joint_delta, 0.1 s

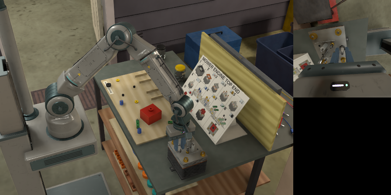R joints 8 40 -33 104 30 44 36, 485 -277 848, 0 -1 -100, -100 4 0, 19. Torso joints 478. Base. Camera -26 -1170 1926, 29 73 -62, 93 -38 0

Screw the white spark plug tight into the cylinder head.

R558482581497424485241500 B500500500
